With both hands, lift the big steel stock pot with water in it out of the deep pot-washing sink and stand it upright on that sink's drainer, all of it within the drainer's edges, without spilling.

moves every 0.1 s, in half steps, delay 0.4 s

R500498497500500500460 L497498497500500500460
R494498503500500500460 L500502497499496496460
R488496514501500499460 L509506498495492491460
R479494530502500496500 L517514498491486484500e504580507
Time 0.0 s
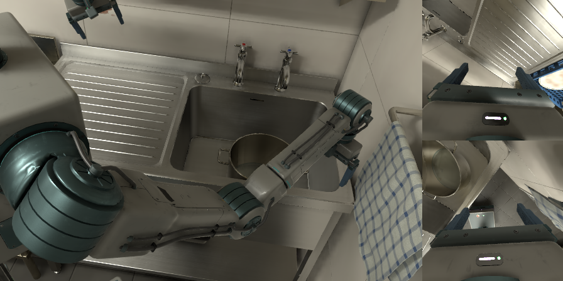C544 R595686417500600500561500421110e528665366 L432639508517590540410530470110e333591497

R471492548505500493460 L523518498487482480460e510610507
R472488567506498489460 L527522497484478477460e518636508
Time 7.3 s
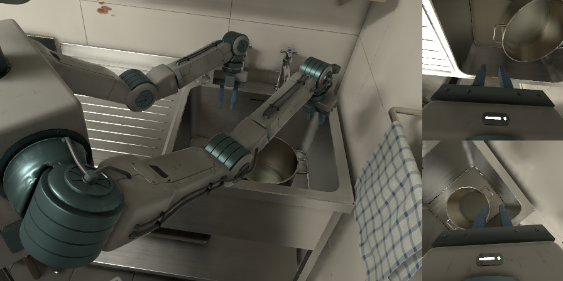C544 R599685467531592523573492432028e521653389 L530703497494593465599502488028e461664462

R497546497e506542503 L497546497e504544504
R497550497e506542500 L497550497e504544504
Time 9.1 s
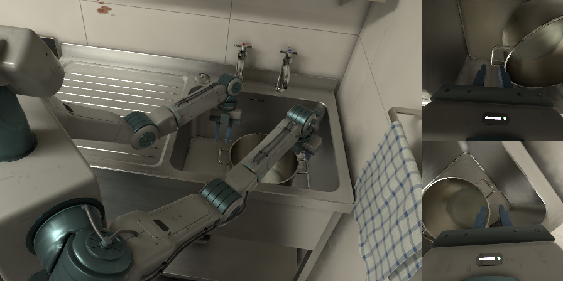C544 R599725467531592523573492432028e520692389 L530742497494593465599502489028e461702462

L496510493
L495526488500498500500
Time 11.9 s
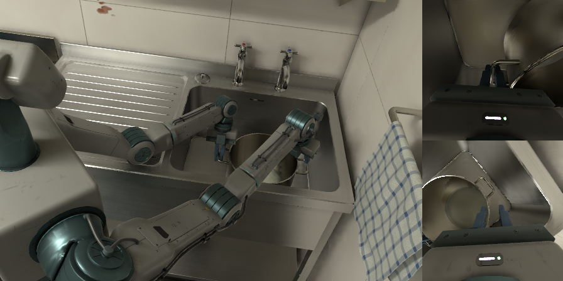C544 R599727467531592523573492432028e521694389 L529761493495594467599500486009e458711458

L514490566518534481500
L518488567516532479500
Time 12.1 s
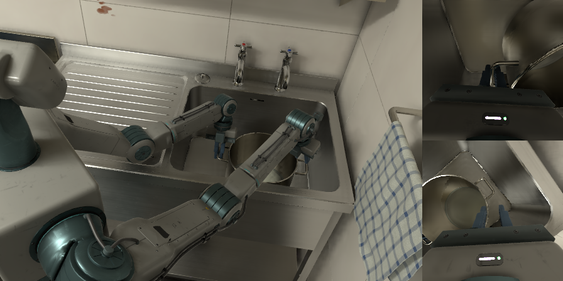C544 R599727467531592523573492432028e521694389 L529762499497596473597497477010e458710460

L523486566517532477500
L526486563517532477500
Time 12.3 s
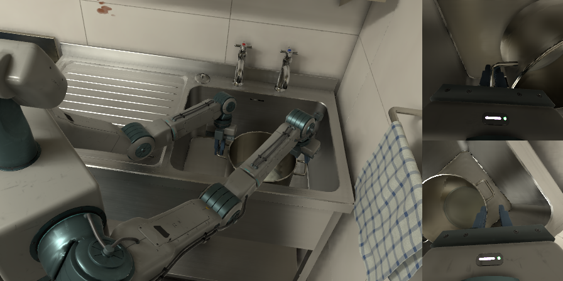C544 R599727468531592523573492432028e521694389 L530762503499597476596494471010e458709461

R497496497 L529486561515532475500
L530486556514532477500
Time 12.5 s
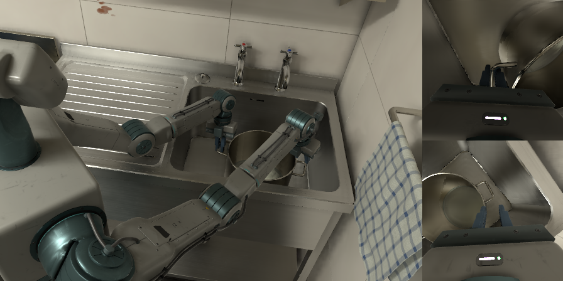C544 R599727467531592523573492432028e521694389 L532763510503598481591489460010e458707464

L530484551512528478500
L528484542509524481500
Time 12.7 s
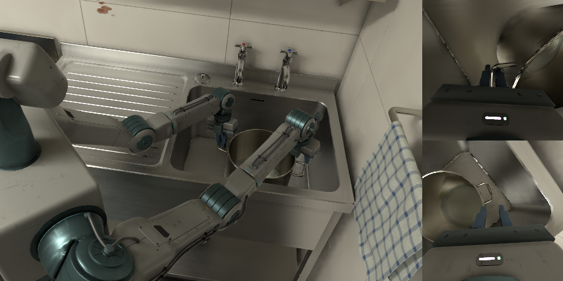C544 R599727467531592523573492432028e521694389 L533763514507598484588486455010e458705465

L523484534508520485500
L516484523506516489500
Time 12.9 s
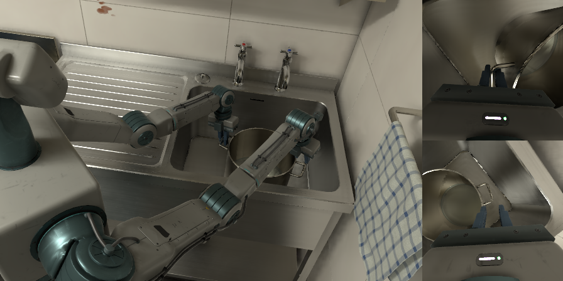C544 R599727467531592523573492432028e521694389 L536763519512598487583482447011e458703468

L509486513
L504486504503506494500
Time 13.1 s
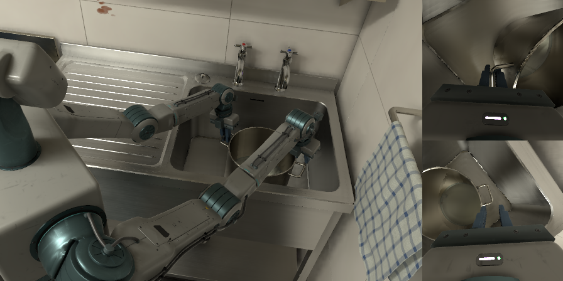C544 R599727468531592523573492432028e521694389 L538763523517598489578479441011e459699470

hold
hold
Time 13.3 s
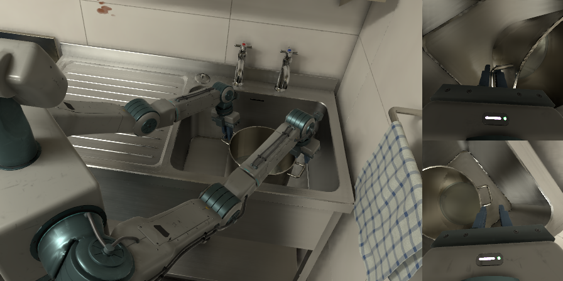C544 R599727468531592523573492432028e520694389 L541763527521597489573477435011e461692473

L496486496
hold
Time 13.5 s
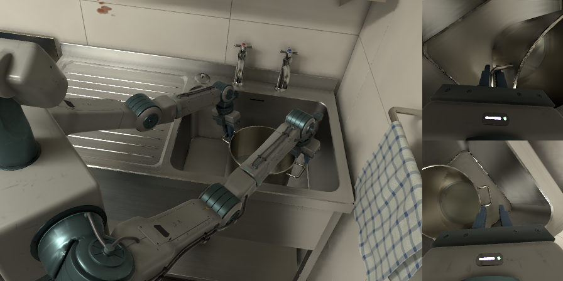C544 R599727468531592523573492432028e520694389 L542763528522597489571476434011e462689475

hold
hold
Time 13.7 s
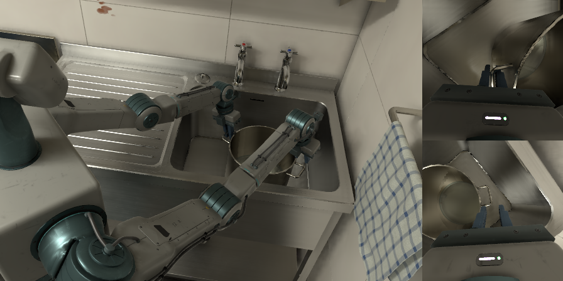C544 R599727468531592523573492432028e520694389 L542763528523597489571476434011e462690474

R496496496 L496484496
R496502496e507498502 Le504500502
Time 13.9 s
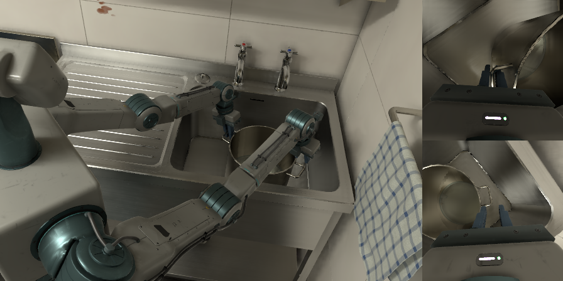C544 R599727468531592523573492432028e520694389 L542763528523597490571476434011e461691474

R496512496e507508502 Le501514501
R497522494e507518502 Le500530500
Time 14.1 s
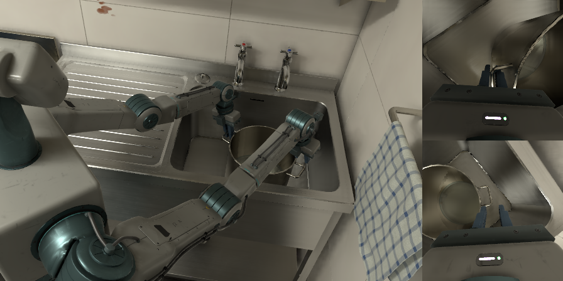C544 R599727468531592523573492432028e520694389 L542763528523597490571476434011e461691474

R497528494e507526502 Le500538500
R497534494e507532502 Le500542500
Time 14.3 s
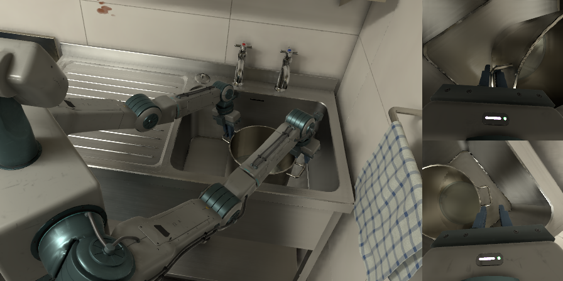C544 R599728468531592523573492432028e520695389 L542763528523597490571476434011e461691474

R497540494e507536502 Le501544501
R497542494e507538502 Le503542503
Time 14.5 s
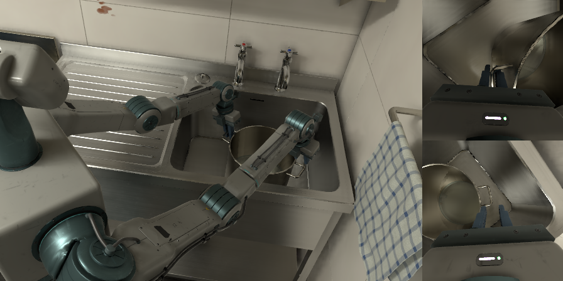C544 R599729468531592523573492432028e520695389 L542763528523597490571476434011e461693474

R497542494e507538502 Le503540503
R497540494e507538502 Le506538503
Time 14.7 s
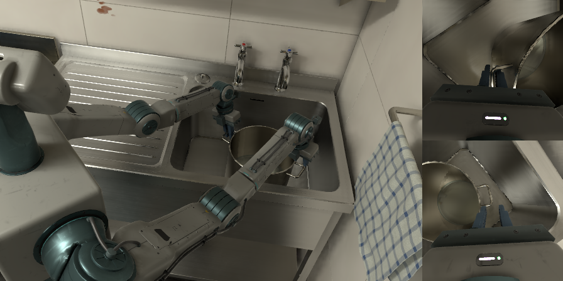C544 R599732468531592523573492432028e520698389 L542763528523597490571476434011e460697474

R497536494e507534502 Le506532503
R496528496e507528502 L497488494e507524505
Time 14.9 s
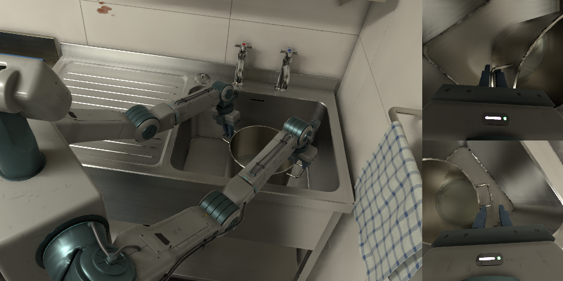C544 R599737468531592523573492432028e520704389 L542762528523597490571476434011e460704473

R497520497e507518502 Le507514505
R497510497e507508502
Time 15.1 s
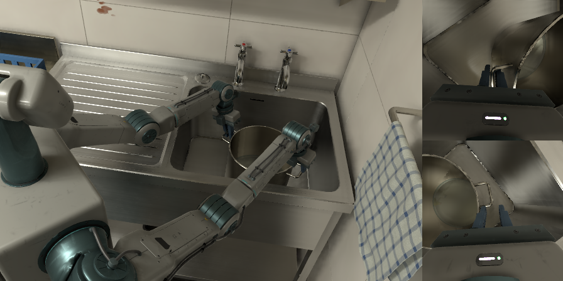C544 R599740468531592523573492432028e520706389 L542762528523597490571476434011e460706473

hold
hold
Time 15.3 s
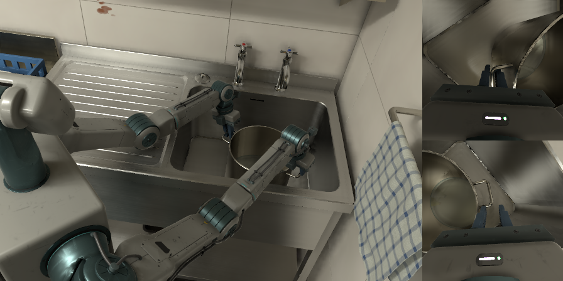C544 R599744468531592523573492432028e520710389 L542762528523597490571476434011e460710473

hold
R506498503 L497488494500502500517
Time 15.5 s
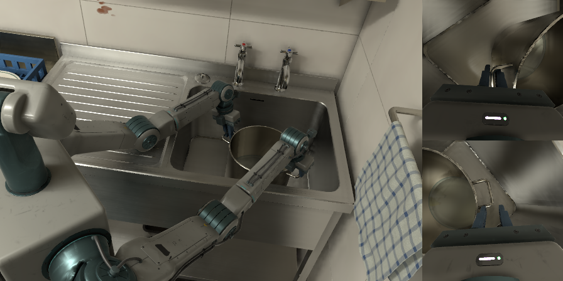C544 R599746468531592523573492432028e521713390 L542762528523597490571476434011e460713474

R514502512503496500500
R522508521510490499500 L495488494497500500500
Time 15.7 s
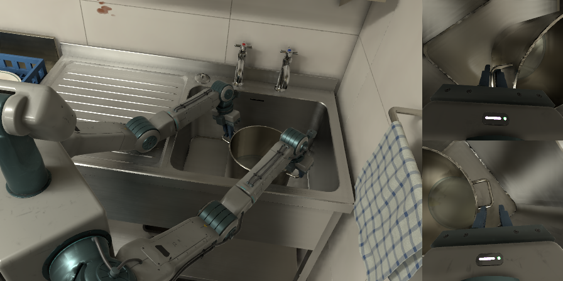C544 R599746468531592523573492432028e521713390 L542762528523597490571476434011e460714474

R526516525514482498500 L492494491496496501500
R526528528517478498500 L490502493490492501500
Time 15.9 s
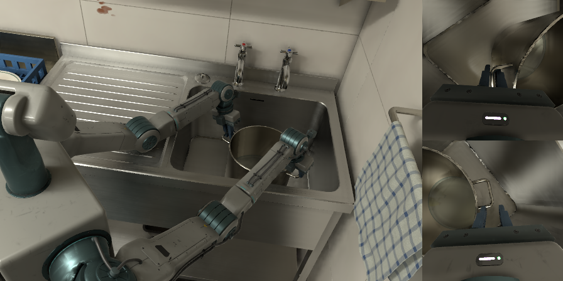C544 R599747468531592523573492432028e521713390 L542762528523597490571476434011e460713474

R522540526517480498500 L492500491484488501500
R515546519513486499500 L490498493483488499500
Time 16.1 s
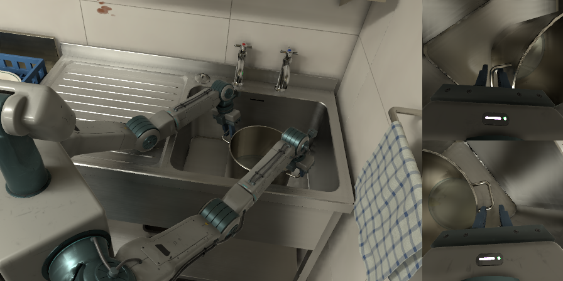C544 R601747470531592525574493433028e523710390 L542760527523597489571475434028e460713474

R508546512 L492494491484488501500
R503538506 L492494491489490500500
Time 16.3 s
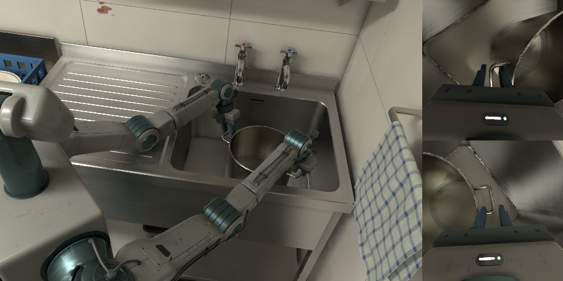C544 R603749473529590531578496438028e525708389 L541761527523596488572474436028e460713474

R500528500 L493494493492492500500
R499516496
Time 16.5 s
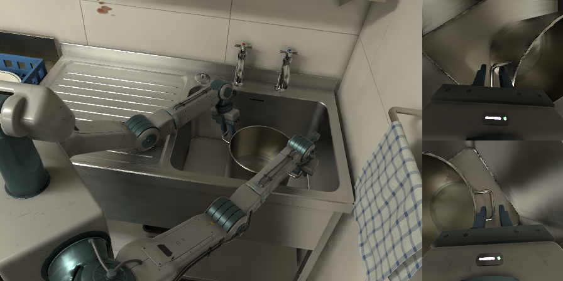C544 R605752474528589536581498441028e526707389 L541761526524596484574472439028e460712475

R497506494
hold
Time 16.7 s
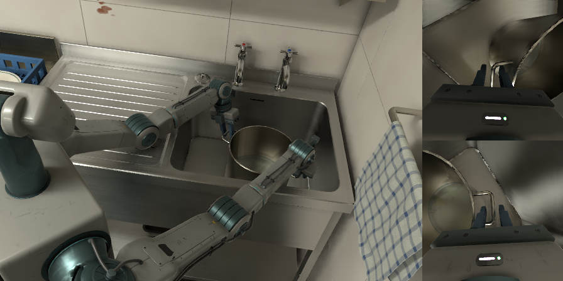C544 R605757476528588538582499443028e527706389 L540761526524595481576469443028e459712475

R496496496500500500472 L497496497500500500472
hold
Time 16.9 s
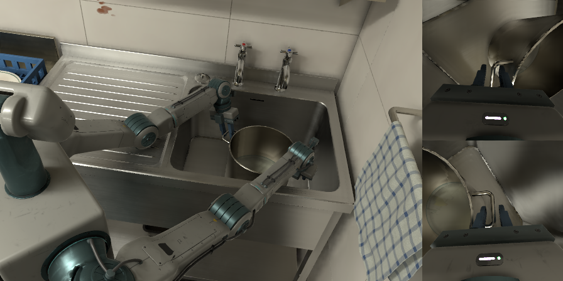C544 R606760476528588538582499443028e528704389 L540761526525595479578468446028e459712476

hold
hold
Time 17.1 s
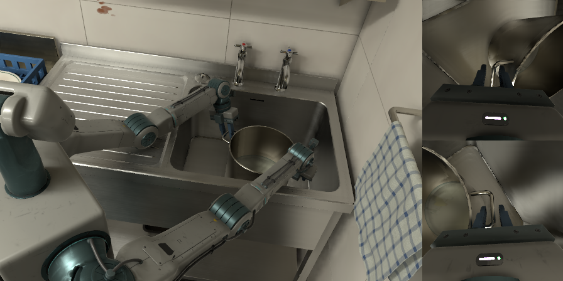C544 R606760476528588538582499443028e528704389 L540761526525595479578468446028e459712476

hold
hold
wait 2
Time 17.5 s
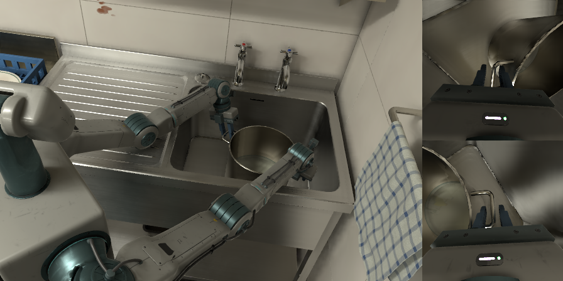C544 R606760476528588538582499443014e528704389 L540761526525595479578468446028e459712476

R496494496 L496496498
R493486498 L493486501
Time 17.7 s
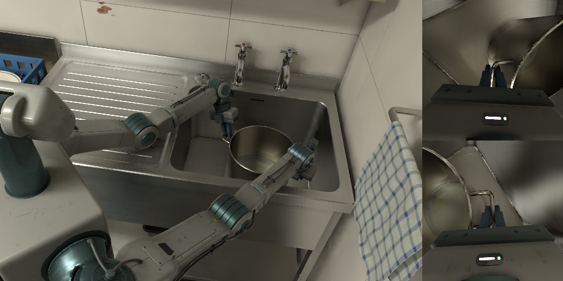C544 R606760476528588538581499442009e528704389 L540761525525595479578468446009e459712476

R487474501 L487474507500504500500
R476456506500498500500 L478456515
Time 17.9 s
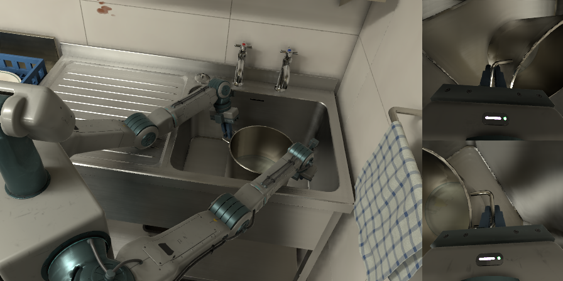C544 R606760476528588537581499442009e528704389 L540761525525595479578467447009e459712476

R465438513501500499500 L469440523
R460432515 L465436524503506497500
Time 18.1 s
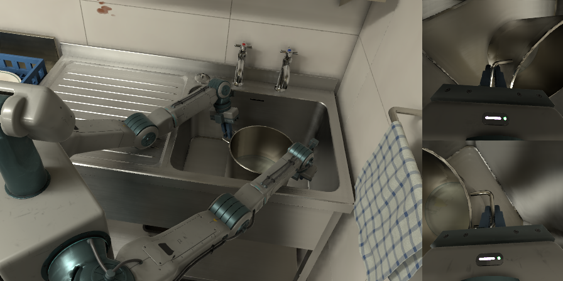C544 R606760476528588537581499442009e528704389 L540761525525595479578467447009e459712476

R458440514503498497500 L467442520
R467446506 L478454509
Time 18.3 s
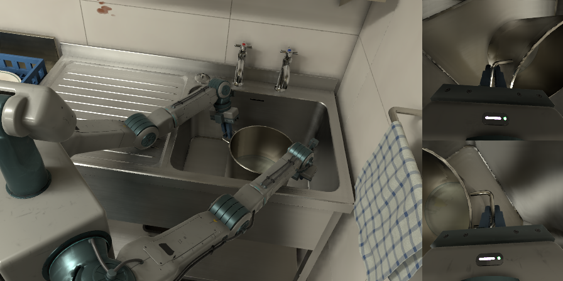C544 R605760476528589537581499441009e527706389 L540760526524595478578468447009e458712477

hold
hold
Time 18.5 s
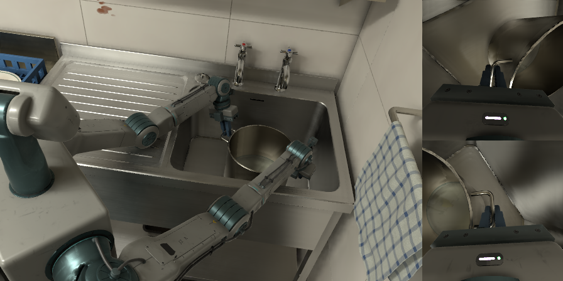C544 R603757478528589536580499440009e524708390 L537758528523595478578468446009e456712478

L499466493
R496508493
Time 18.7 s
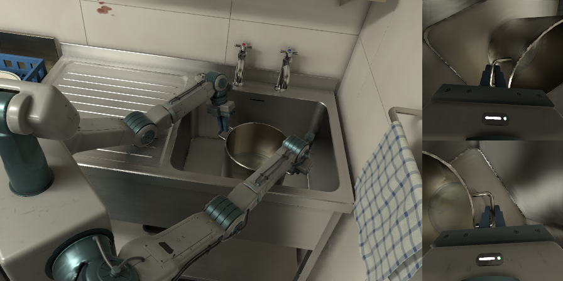C544 R601755479528589536580499440009e523709390 L535756530523595478577468445009e456712479

hold
R499506496 L497482500
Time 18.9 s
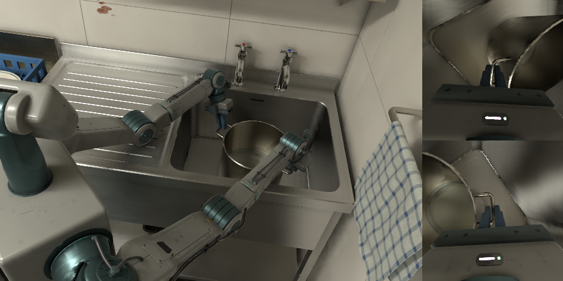C544 R599751480529588537581498441000e522709391 L534754531523595478577468445009e455712479

hold
hold
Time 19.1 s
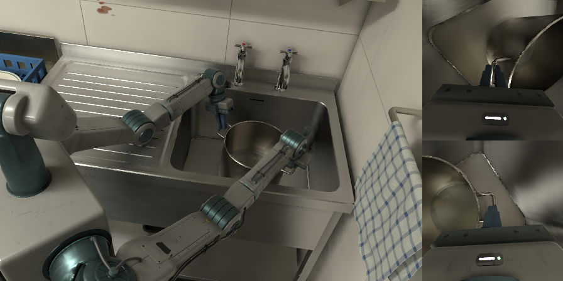C544 R599749480529588537581498441000e522709391 L534753530524595478577468446009e456712479

hold
R496492493501500501528 L492490497500500500500
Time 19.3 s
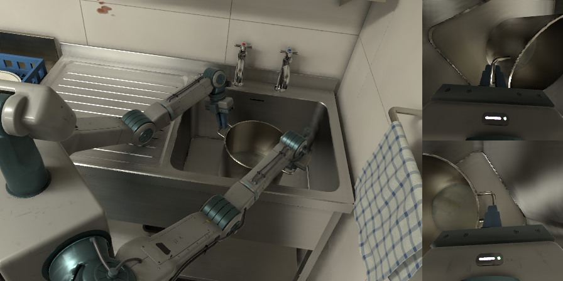C544 R599752480529588537581499441000e523709391 L534753531524595478578468446009e456711480

R496494493 L490500501
R495494491507500505500 L487506504
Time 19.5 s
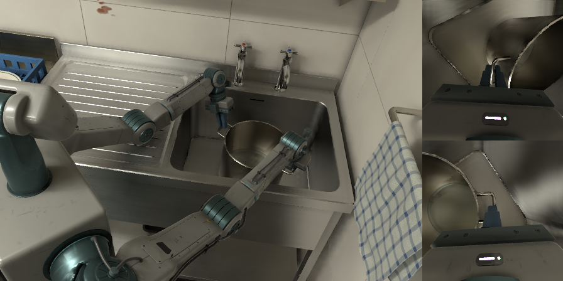C544 R599752480529588537581498441000e522709391 L534753531524595478578468446009e456711480

R495498491511500509500 L487506504
R493500493519500515500 L490502501
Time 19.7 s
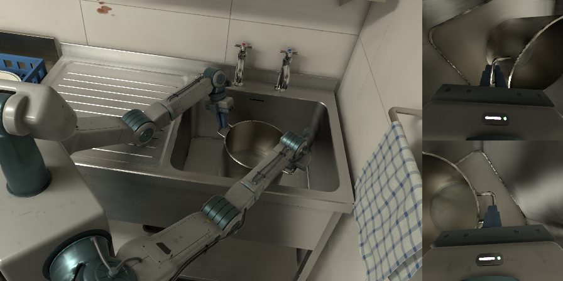C544 R599752480529588537581499441000e523709391 L534752531524595478578468446009e456711480

R494502497526500522500 L493506498501502499519
R493506501530500527500
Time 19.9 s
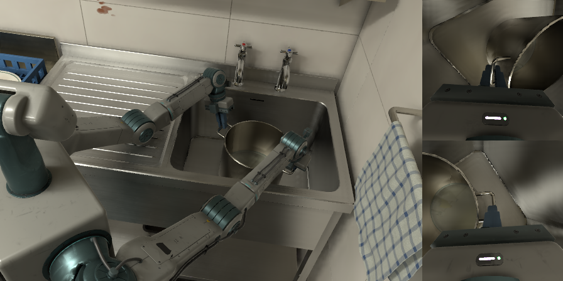C544 R599751480528588537581499441000e523709391 L533754531524595478578468446009e455711480

R493510504531500528500 L497500494500502497500
R494516508529500525500 L500506492495502494500
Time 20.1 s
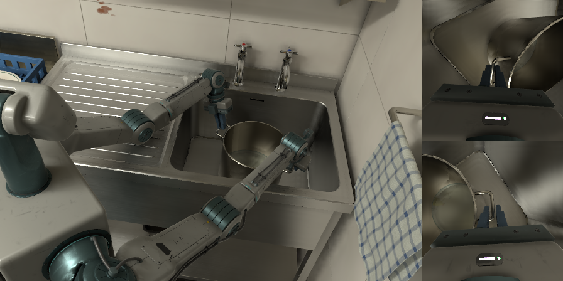C544 R599752480526588539581502441025e523710390 L533755532524595478578468446009e455711480

R495518510525502521500 L503516492488502487500
R497522511 L506520489480500481500
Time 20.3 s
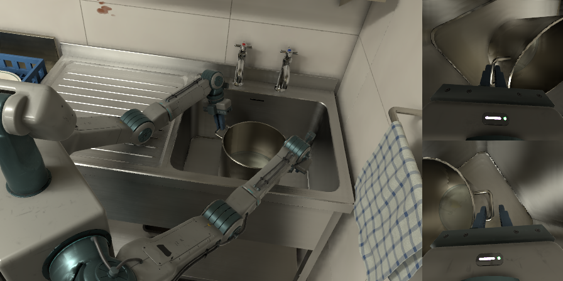C544 R598752480520586547580514442028e525712387 L532756533524595478578468446009e455712480

R498522510510500507500 L508520488478500476500
R498520507 L506516489480500478500
